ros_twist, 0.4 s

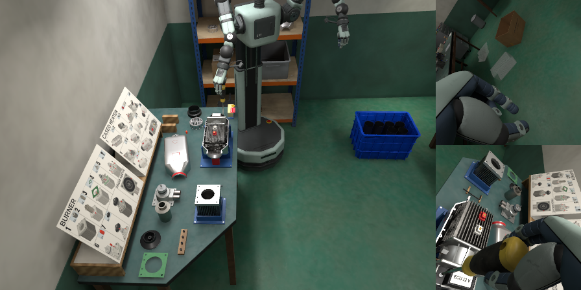R 511 -458 1116, -4 -3 -100, 66 -75 -1, 23, tips 12 20 104, 20 58 106, 5 52 104, -8 36 47. L 454 330 1151, -1 1 -100, -95 30 1, 5, tips 13 -26 104, 13 -52 106, 5 -36 63, -9 -34 56. Base. Camera 1854 -951 2060, -70 23 -68, 38 92 -7

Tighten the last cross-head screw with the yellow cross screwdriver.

right_twist: {linear: {x: 0.006, y: 0.000, z: -0.001}, angular: {x: 0.00, y: 0.01, z: 2.18}}
right_gripper: {position: 0.007}
right_thumb: {thumb_x: 0.000, thumb_y: 0.000, thumb_z: 0.000}
right_index: {index_x: 0.000, index_y: 0.000, index_z: 0.000}
right_middle: {middle_x: 0.000, middle_y: 0.000, middle_z: 0.000}
right_ring: {ring_x: 0.000, ring_y: 0.000, ring_z: 0.000}
left_twist: {linear: {x: 0.000, y: -0.001, z: 0.000}, angular: {x: 0.00, y: 0.00, z: 0.00}}
left_gripper: {position: 0.005}
left_thumb: {thumb_x: 0.000, thumb_y: 0.000, thumb_z: 0.000}
left_index: {index_x: 0.000, index_y: 0.000, index_z: 0.000}
left_middle: {middle_x: 0.000, middle_y: 0.000, middle_z: 0.000}
left_ring: {ring_x: 0.000, ring_y: 0.000, ring_z: 0.000}
cmd_vel: {linear: {x: 0.000, y: 0.000}, angular: {z: 0.000}}
